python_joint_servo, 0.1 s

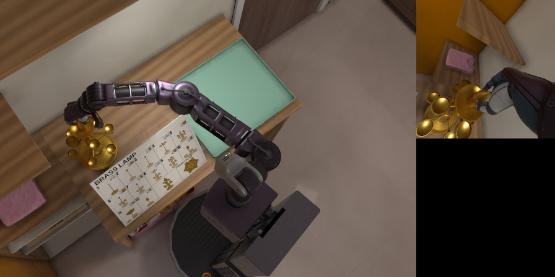R joints 96 0 -86 51 90 -61 3, 617 130 337, -1 -1 -100, 67 75 -1, 14, tips 13 21 105, 13 59 106, 5 36 61, -8 34 54, -18 33 49. Torso joints 678. Base. Camera 28 262 1688, 16 -27 -95, -75 -66 6
arm.servo_j([1.673, -0.004, -1.493, 0.882, 1.565, -1.060, 0.058])
arm.gripper.move(0.014)
arm.move_thumb(0.013, 0.021, 0.105)
arm.move_index(0.013, 0.059, 0.106)
arm.move_middle(0.005, 0.036, 0.061)
arm.move_ring(-0.008, 0.034, 0.054)
arm.move_little(-0.018, 0.033, 0.049)
torso.move(0.678)
base.move(0.000, 0.000, 0.000)

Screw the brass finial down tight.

arm.servo_j([1.633, -0.070, -1.369, 0.666, 1.713, -1.150, -0.430])
arm.gripper.move(0.011)
arm.move_thumb(0.013, 0.021, 0.104)
arm.move_index(0.013, 0.053, 0.106)
arm.move_middle(0.005, 0.036, 0.062)
arm.move_ring(-0.008, 0.034, 0.055)
arm.move_little(-0.018, 0.033, 0.050)
